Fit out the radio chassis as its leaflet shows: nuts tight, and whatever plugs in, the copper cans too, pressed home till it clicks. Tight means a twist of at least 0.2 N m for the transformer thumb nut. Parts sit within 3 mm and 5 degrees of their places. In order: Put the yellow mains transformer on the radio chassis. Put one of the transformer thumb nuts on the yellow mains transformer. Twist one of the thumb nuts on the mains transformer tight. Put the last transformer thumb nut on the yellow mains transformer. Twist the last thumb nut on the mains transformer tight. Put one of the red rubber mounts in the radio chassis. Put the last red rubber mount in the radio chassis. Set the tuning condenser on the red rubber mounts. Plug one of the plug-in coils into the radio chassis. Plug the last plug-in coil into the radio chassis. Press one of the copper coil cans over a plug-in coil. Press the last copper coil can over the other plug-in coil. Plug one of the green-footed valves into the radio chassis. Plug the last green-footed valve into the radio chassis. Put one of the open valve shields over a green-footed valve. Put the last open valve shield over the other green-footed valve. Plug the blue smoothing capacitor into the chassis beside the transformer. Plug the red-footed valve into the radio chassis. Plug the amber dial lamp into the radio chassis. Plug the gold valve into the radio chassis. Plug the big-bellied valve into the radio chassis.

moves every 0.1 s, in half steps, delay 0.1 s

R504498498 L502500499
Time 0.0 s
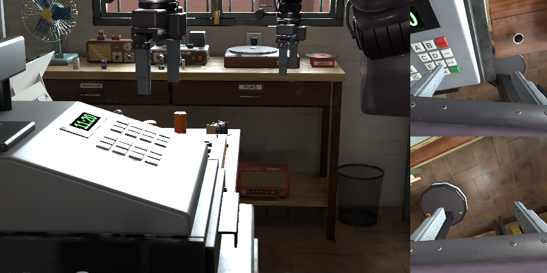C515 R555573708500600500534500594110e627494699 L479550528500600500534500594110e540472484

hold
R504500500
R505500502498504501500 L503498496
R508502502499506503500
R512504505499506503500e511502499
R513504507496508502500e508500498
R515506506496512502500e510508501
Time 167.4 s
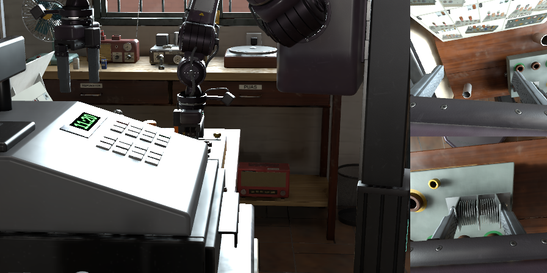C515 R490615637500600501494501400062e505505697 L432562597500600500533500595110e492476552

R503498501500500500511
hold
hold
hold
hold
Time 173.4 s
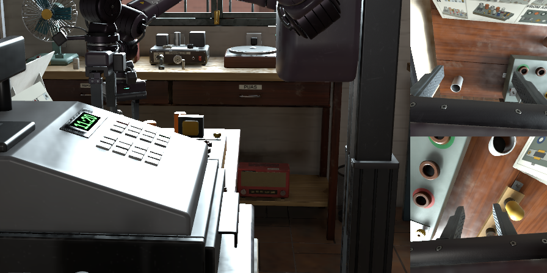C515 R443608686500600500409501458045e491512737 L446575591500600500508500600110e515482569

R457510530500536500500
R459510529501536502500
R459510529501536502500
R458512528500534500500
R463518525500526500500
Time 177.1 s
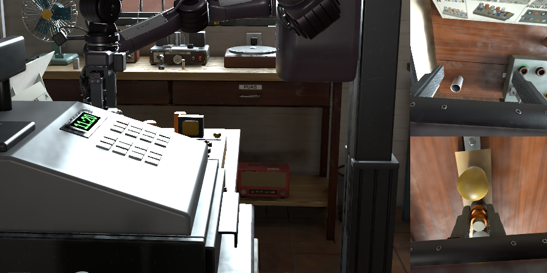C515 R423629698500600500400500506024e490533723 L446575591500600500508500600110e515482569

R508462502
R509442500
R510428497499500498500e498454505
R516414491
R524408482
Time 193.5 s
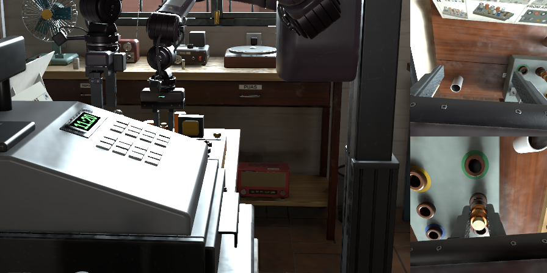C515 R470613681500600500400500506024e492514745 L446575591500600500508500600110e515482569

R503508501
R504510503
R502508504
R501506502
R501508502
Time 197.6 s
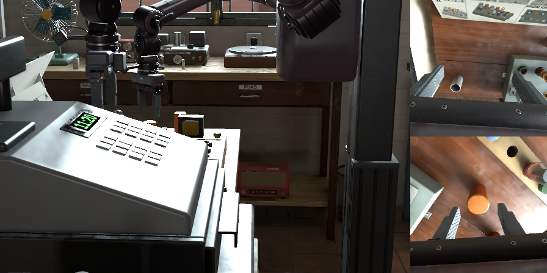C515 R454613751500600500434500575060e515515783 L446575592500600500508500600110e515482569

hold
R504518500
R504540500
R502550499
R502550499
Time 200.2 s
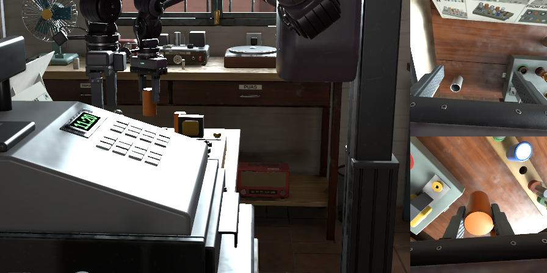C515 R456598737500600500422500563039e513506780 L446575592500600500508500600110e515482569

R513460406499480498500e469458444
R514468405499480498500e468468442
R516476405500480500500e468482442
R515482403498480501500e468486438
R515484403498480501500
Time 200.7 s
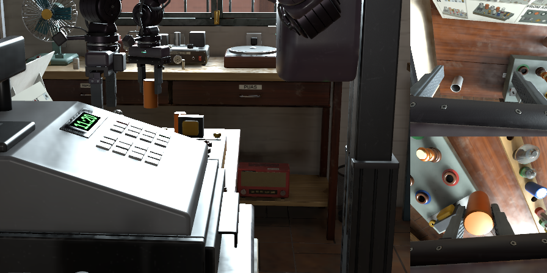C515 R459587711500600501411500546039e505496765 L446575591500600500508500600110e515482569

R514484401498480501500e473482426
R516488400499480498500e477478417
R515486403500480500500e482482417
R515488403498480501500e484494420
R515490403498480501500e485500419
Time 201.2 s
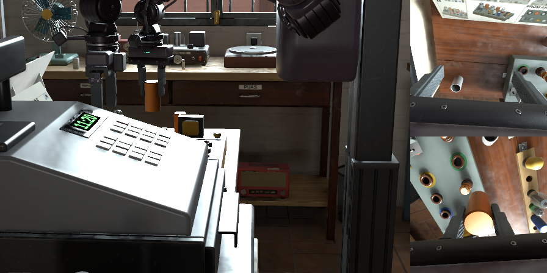C515 R463584683500600501404500528039e499491744 L446575591500600500508500600110e515482569

R514494405498480501500e490502414
R514496405498480501500
R514502413500482500500
R514508426500486500500
R510516451
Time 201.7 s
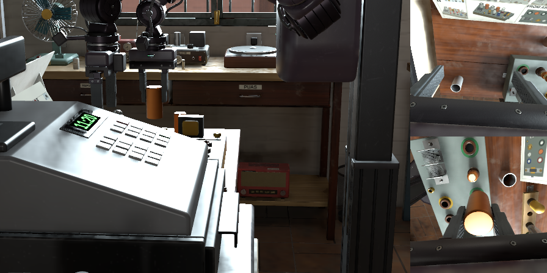C515 R467583656500600501400500510039e497491721 L446575591500600500508500600110e515482569

R506520474498498501500
R502514492
R503504501
hold
hold
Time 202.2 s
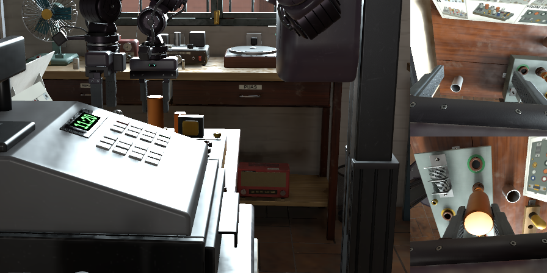C515 R468587648500600500400500506039e496494714 L446575592500600500508500600110e515482569

hold
hold
hold
R503500505
hold
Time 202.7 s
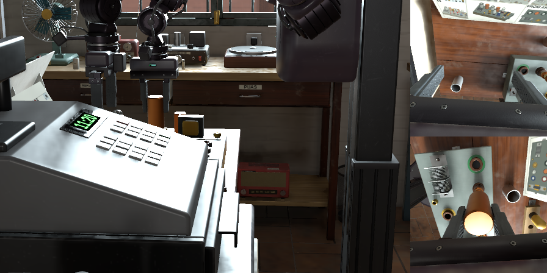C515 R468587648500600500400500506039e496494714 L446575591500600500508500600110e515482569

hold
hold
R504510503
R503522505
R503532505
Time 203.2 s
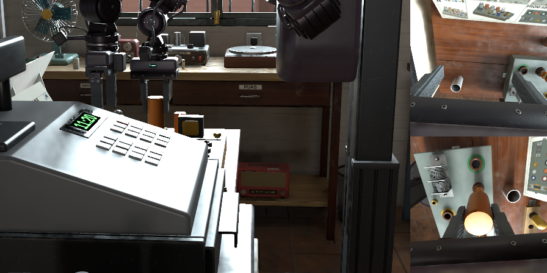C515 R468588648500600500400500506039e496495714 L446575591500600500508500600110e515482569

R503538505
R505544504
R504546503e493524488
R503544501
R503540501
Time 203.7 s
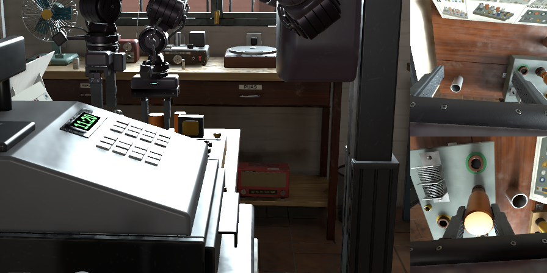C515 R468600649500600500400500506039e494501714 L446575591500600500508500600110e515482569

R502534504
R502524504
R502512504
hold
hold
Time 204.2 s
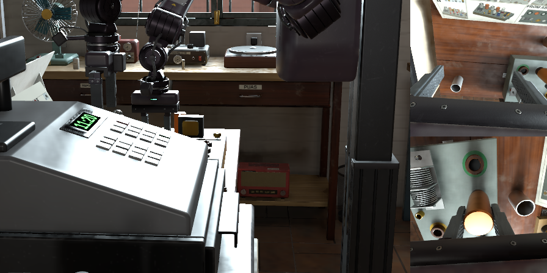C515 R468608649500600500400500506039e493506712 L446575591500600500508500600110e515482569

hold
R504500503
R504504503
R503508501
R501508502
R502508504
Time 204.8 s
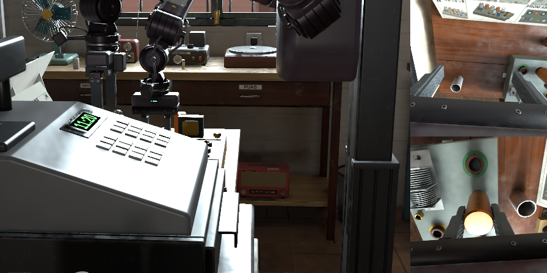C515 R468609649500600500400500506039e493507712 L446575591500600500508500600110e515482569

R504508503
R502510504
R501510502
R501510502
R502508504
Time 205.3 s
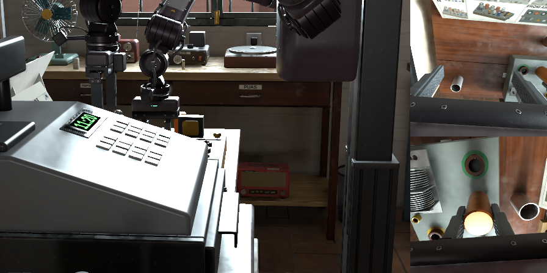C515 R468612649500600500400500506039e492509712 L446575591500600500508500600110e515482569

R502508504
hold
R500508504
hold
hold
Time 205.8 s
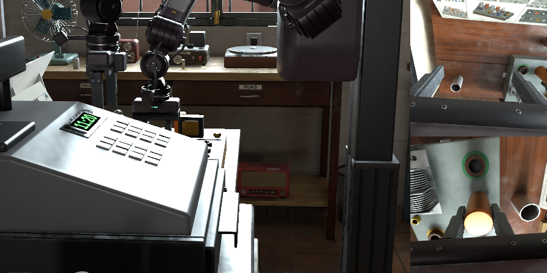C515 R468612648500600500400500506039e492509711 L446575591500600500508500600110e515482569

R500502504
R500498504500500500514
R500498504500500500513
hold
hold
hold
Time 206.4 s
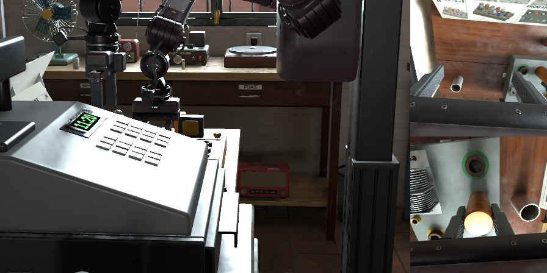C515 R468612648500600500400500506040e492509711 L446575591500600500508500600110e515482569

hold
R505494504500500500507
R506482515
R506470531
R507468558500506500500e499472553
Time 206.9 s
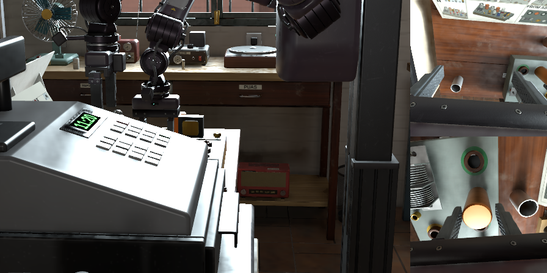C515 R468610651500600500400500506052e492508713 L446575591500600500508500600110e515482569

R508474582500514500500e499476573
R508480598499520498500e502480588
R509482604499524498500e508484594
R511484608500526500500e515488594
R511486608500526500500e522488590
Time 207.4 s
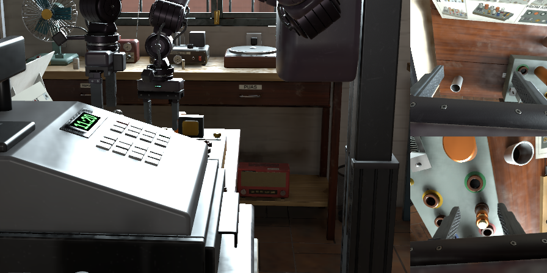C515 R470604675500600500403500523059e493501735 L446575592500600500508500600110e515482569

R510490606502526499500
R510490606502526499500
R511492608500526500500
R508492607500524500500
R509492609502524499500e549498573
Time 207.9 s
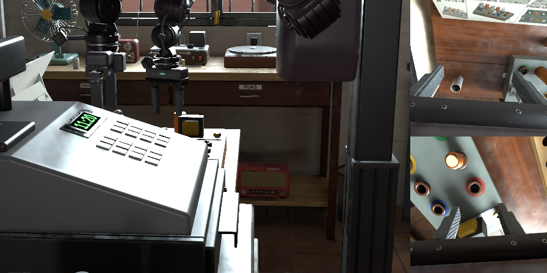C515 R472601705499600500412500547059e502499762 L446575591500600500508500600110e515482569

R511492608502526499500e555496568
R510494606500526500500e559504566
R510494606500526500500e559514561
R509494609502526499500e560514556
R509498609502526499500e561514549
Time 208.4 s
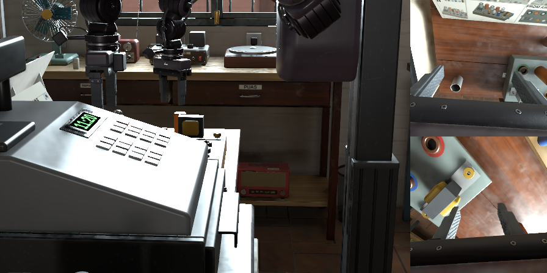C515 R474599735500600500426500567059e519500783 L446575592500600500508500600110e515482569

R510498606500526500500e560518543
R509500604500526500500e557520537
R510504606503524501500e552530533
R509508604503524501500e548538529
R510516597502524499500
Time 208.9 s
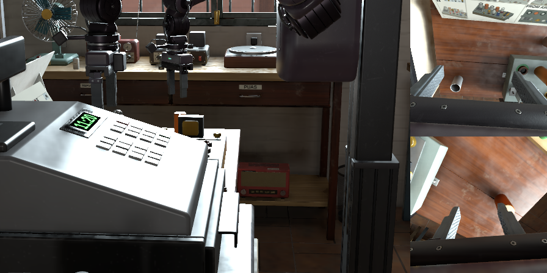C515 R476600764500600500445500583059e537506796 L446575592500600500508500600110e515482569

R508522585500518500500
R505530559500510500500
R504532532503506501500e499518503
R504520511503502501500
hold
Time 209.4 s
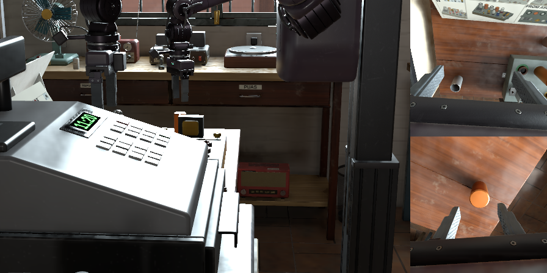C515 R477607782500600500455500590059e545514800 L446575592500600500508500600110e515482569

R502498499
hold
R502502499
R502516499
R502534499e482516496
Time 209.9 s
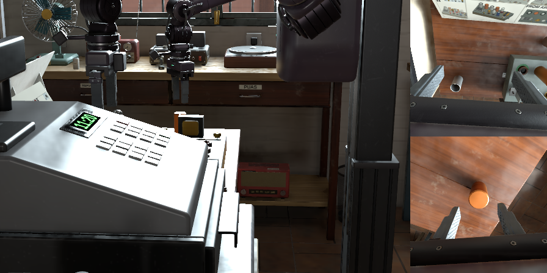C515 R476608782500600500455500589059e545515800 L446575592500600500508500600110e515482569

R500550500e483522498
R501558502e483524498
R502554499e482526496
R504546498e485522497
R502532499e486518496
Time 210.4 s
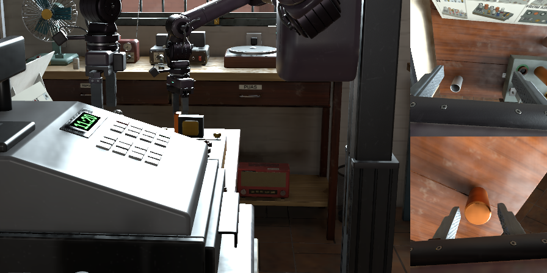C515 R476623782500600500455500589059e541520799 L446575592500600500508500600110e515482569

R502520499e489508497
R503510501
hold
R504498498
R504498498500500500467
hold
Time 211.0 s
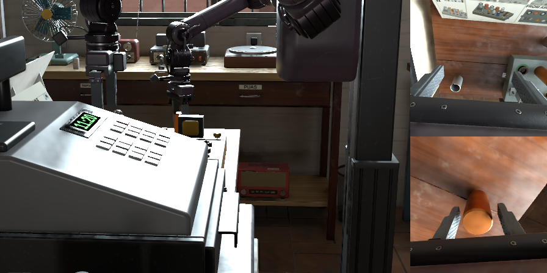C515 R476627782500600500455500589059e540523799 L446575592500600500508500600110e515482569

hold
R502498499
hold
hold
hold
hold
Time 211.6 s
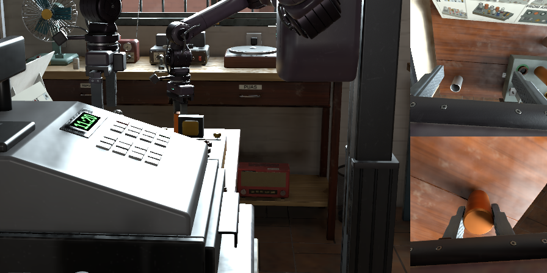C515 R476627782500600500455500589040e540523799 L446575592500600500508500600110e515482569

R502494499
R502478499
R503458496
R501436490500494500500
R500418479500488500500
R499410464500480500500
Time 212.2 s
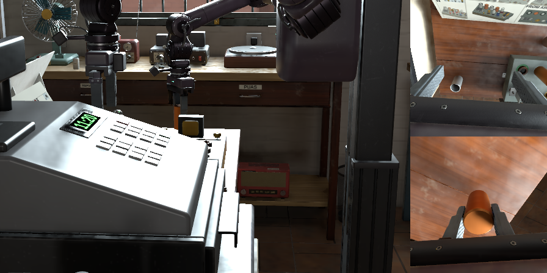C515 R476619781500600500453500589040e543521800 L446575592500600500508500600110e515482569

R498410446500474500500
R496418429499470498500e474462489
R495428416501470497500e458452482
R495440407502470499500e452446474
R495454400500470500500e448442467
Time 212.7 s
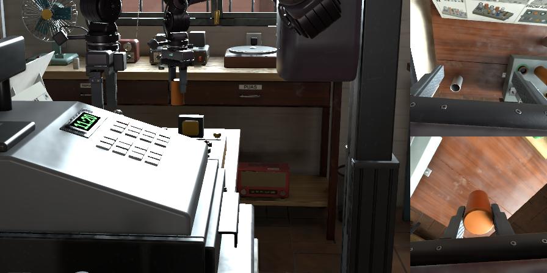C515 R475596766500600500434500575040e540513798 L446575592500600500508500600110e515482569

R494464398498472501500e443444458
R495472395497472499500e439456456
R496478393497470499500e435466449
R496484393498470501500e440456440
R494486394498470501500e440458432
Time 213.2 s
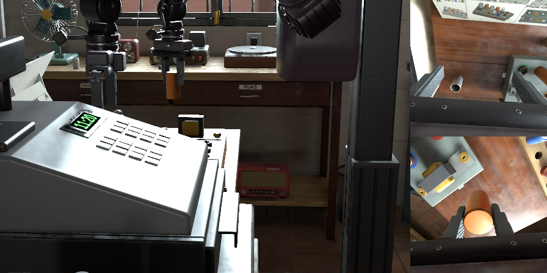C515 R473587737500600500415500553040e525499787 L446575592500600500508500600110e515482569

R494484394500472500500e438470429
R496486393500472500500e441480425
R496488393498470501500e446486422
R494492394498472501500e449490419
R495494395498472501500e453492414
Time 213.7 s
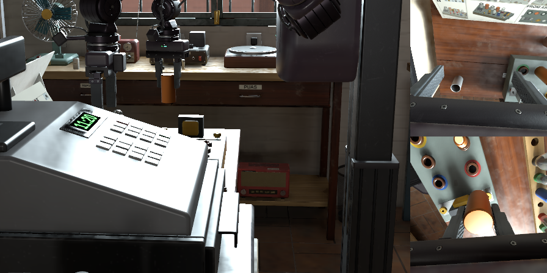C515 R472583707500600501404500527040e509491767 L446575591500600500508500600110e515482569

R496500404498474501500e460498419
R496508418498480501500e467506427
R499516444498488501500e475510443
R501522468
R502514487
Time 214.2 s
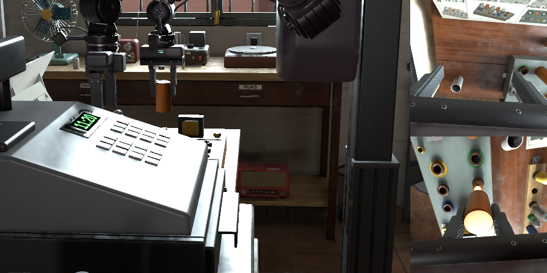C515 R470585682500600501400500507040e500490747 L446575591500600500508500600110e515482569

R502504499500500500500
hold
hold
R503510505
R504522507
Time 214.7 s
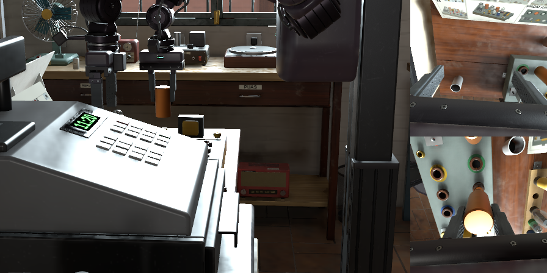C515 R470587680500600500400500506040e498492745 L446575592500600500508500600110e515482569

R504534507
R504540507
R503544505
R502546504
R503544501
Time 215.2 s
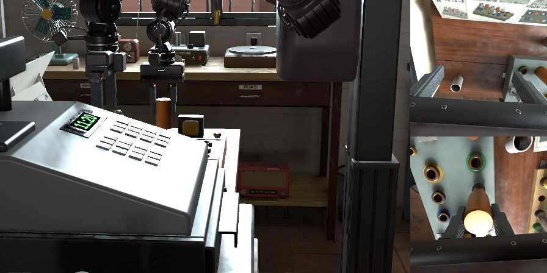C515 R470597682500600500400500506040e496497745 L446575591500600500508500600110e515482569

R503540501
R504532503
R504524503e495510491
R503512501
hold
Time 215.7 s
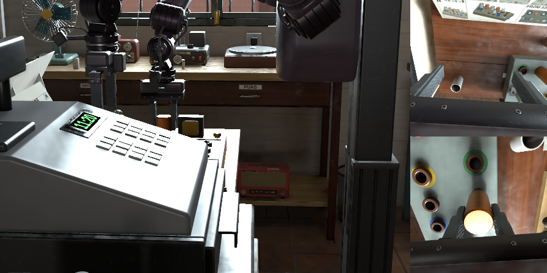C515 R470607682500600500400500506040e494503743 L446575591500600500508500600110e515482569

hold
R502500504
R502504504
R502508504
R503508501
R503508501
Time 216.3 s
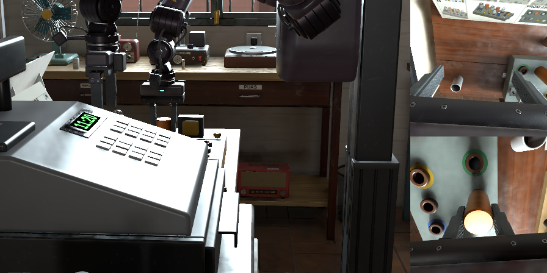C515 R470609682500600500400500506040e494503743 L446575591500600500508500600110e515482569

R503508501
R503508501
R502508504
R502510504
R504510503
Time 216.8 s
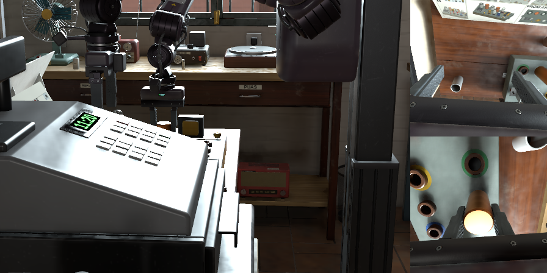C515 R470612681500600500400500506040e493505742 L446575591500600500508500600110e515482569

R504510503
hold
hold
hold
R500504504
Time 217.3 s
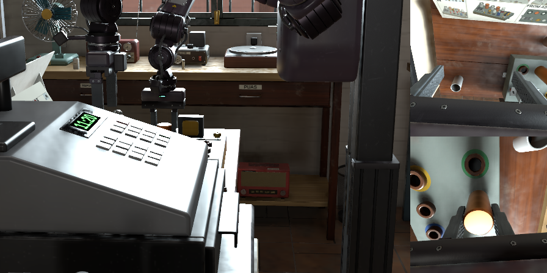C515 R470612681499600500400499506040e493506742 L446575591500600500508500600110e515482569

R500500504499500498514
R500498504499500498512
hold
hold
R505496502
R505478502
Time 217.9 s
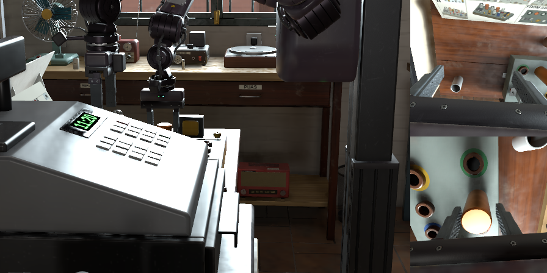C515 R470612682500600500400500506054e493506743 L445575592500600500508500600110e515482569

R503454501
R501434502
R498422508500500500495e516456509
R476428527e519458514
R453444548e519470522
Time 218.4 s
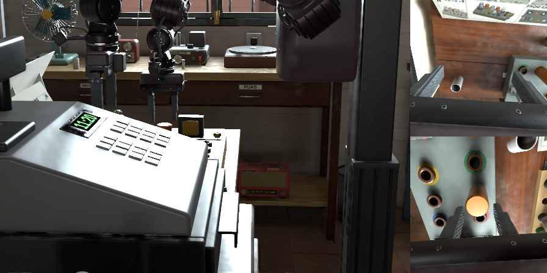C515 R470599682500600500400500506047e496498745 L446575591500600500508500600110e515482569

R441478562
R431506570
R429524571
R429530571
R433530569
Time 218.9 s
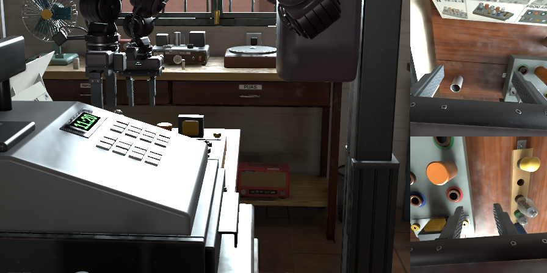C515 R452595698501600500400501506047e498496751 L446575592500600500508500600110e515482569

R434528570
R432530571e485542493
R433532569e481558490
R441538562e480556481
R451542552501500502500e481556474
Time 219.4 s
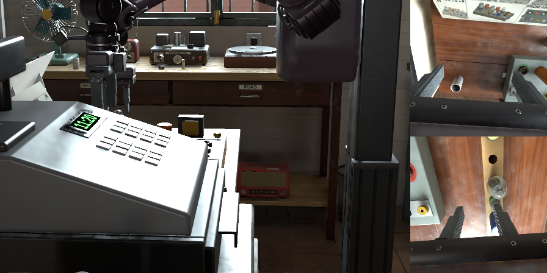C515 R432603717501600500400501506047e495506750 L446575591500600500508500600110e515482569

R472542531e485552476
R492540514
R502522504
R505506502
hold
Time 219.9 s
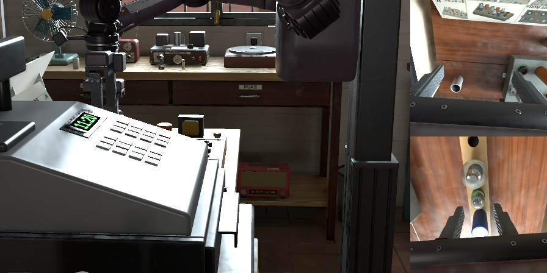C515 R424614725501600500400501506047e492517747 L446575591500600500508500600110e515482569

hold
R503520501
R505540502
R506550503
R504550503
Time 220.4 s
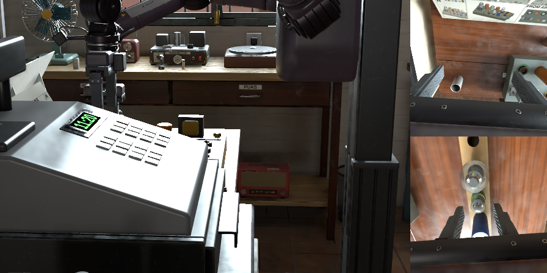C515 R425618724500600500400500506047e491520746 L446575591500600500508500600110e515482569

R504540503
R504524503e500532487
R504510500
R505502502
hold
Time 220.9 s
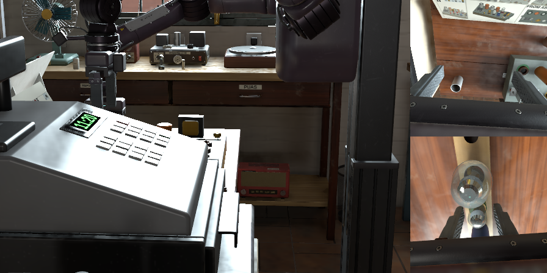C515 R425628725500600500400500506047e491527744 L446575591500600500508500600110e516482569

R504498503500500500466
hold
hold
hold
hold
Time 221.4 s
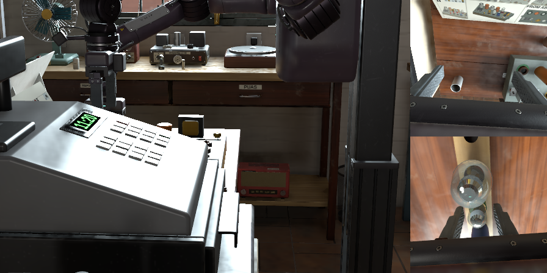C515 R424628725500600500400500506040e491527744 L446575591500600500508500600110e515482569

hold
hold
hold
R505496502
R505480502
R503460501
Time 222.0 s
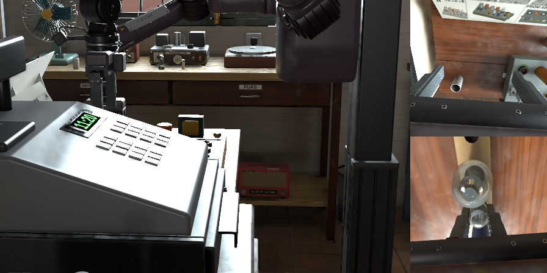C515 R425627725500600500400500506026e491527745 L446575591500600500508500600110e515482569

R503438501
R505420502
R506406499498500501500
R511400494
R519402480
